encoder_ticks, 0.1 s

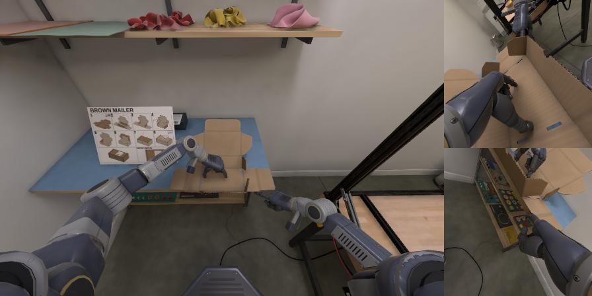R joints 96 51 -119 102 60 -39 -24, 394 -231 758, 4 3 -100, 79 62 5, 0, tips 26 83 88, 27 143 97, 5 40 64, -10 38 59, -21 37 54. L joints 22 60 -76 57 92 -66 -67, 536 27 815, 0 -2 -100, 1 100 -2, 64, tips 17 9 122, 15 -97 126, 6 -44 74, -10 -40 66, -21 -39 60. Torso joints 575. Base. Head 0 45. Camera 112 -1 1439, 71 0 -71, 0 -100 0
3135,2629,697,3212,2736,1606,1770,0,26,83,88,27,143,97,5,40,64,-10,38,59,-21,37,54,2298,2726,1180,2700,3095,1302,1286,64,17,9,122,15,-97,126,6,-44,74,-10,-40,66,-21,-39,60,575,0,0,2048,2047,2561

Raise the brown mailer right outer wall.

3077,2646,766,3241,2707,1521,1853,0,27,84,87,27,143,97,5,41,64,-10,38,59,-21,37,54,2293,2722,1172,2692,3084,1309,1293,62,19,9,122,14,-93,126,6,-43,74,-10,-40,65,-21,-39,60,575,0,0,2048,2046,2560
